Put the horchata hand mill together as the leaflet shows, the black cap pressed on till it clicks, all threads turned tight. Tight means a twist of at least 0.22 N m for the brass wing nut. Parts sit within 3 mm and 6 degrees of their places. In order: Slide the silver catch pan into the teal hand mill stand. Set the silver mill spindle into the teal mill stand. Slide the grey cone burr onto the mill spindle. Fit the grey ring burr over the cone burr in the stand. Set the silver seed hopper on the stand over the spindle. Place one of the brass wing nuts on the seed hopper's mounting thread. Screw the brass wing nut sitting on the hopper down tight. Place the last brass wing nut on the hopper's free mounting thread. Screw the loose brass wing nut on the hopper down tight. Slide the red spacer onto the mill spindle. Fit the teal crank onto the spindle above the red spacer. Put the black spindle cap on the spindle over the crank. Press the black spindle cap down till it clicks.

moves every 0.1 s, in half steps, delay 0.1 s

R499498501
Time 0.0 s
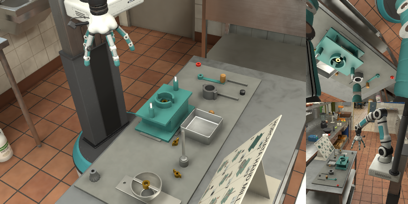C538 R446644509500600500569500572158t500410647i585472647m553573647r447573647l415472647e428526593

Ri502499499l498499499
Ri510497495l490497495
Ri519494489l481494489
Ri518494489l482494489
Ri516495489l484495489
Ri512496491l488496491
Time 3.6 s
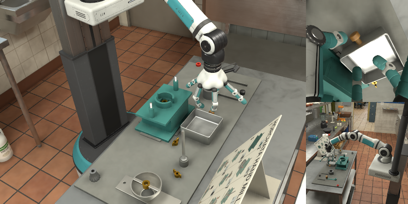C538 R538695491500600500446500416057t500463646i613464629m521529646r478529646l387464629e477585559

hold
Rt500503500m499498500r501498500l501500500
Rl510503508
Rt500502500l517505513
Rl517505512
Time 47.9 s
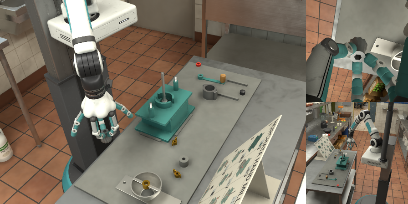C538 R447675444500600499535499406018t500485646i597469641m511516646r490514646l407470644e429541515

R557438565500504500500l501500500
R559444569
R562448572501504499500i497501501l501500500
R563454573501506499500
R565458571503506500500
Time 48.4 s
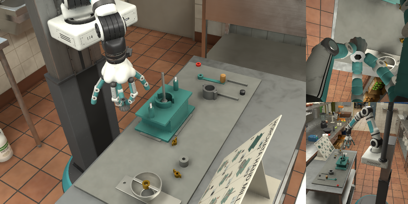C538 R464659462500600499532499405018t500485646i590471645m511515646r490514646l410470645e432530533

R565460571503504500500
R565460574501504499500
R565460574500506500500
R563462573500506500500
R557466565501504499500
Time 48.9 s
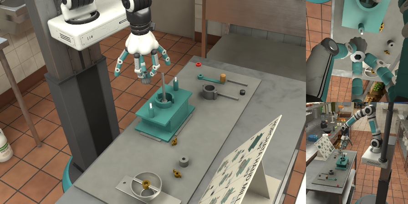C538 R482649482499600499527500404018t500485646i589471645m511515646r490514646l411471645e432525548

R549472556501504499500
R535480538501504499500
R518490522501504499500
R506496508
hold
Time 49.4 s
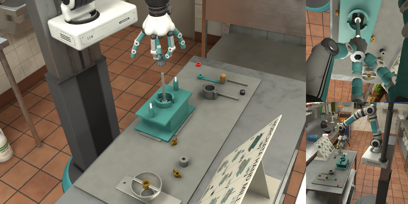C538 R494643496500600500523500403018t500485646i589471645m511515646r490514646l411471645e432524554

hold
hold
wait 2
R496498499
R494498497
hold
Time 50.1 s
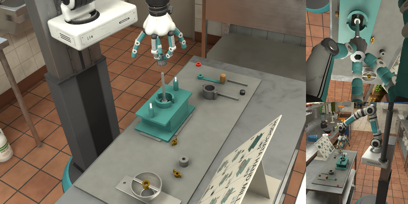C538 R495643496500600500522500403018t500485646i589471645m511515646r490514646l411471645e432524554

hold
hold
R496508502
R496518502501500499500
R497530500
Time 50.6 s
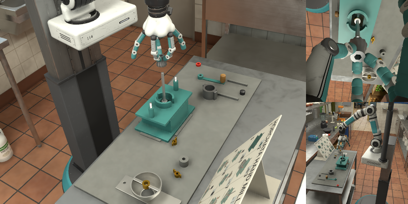C538 R494644496500600500522500403018t500485646i589471645m511515646r490514646l411471645e433524554

R497536500501502499500
R497530500500502497500
R496520502t501519488m489484489
R496514502
R497510500
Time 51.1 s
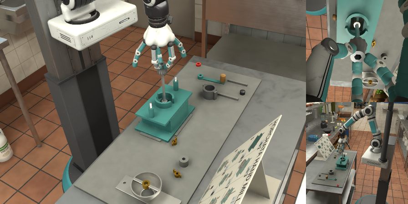C538 R494652496501600501521500402018t500485646i589471645m511515646r490514646l411471645e436525550

hold
R497500500
hold
hold
R497510500
R497526500
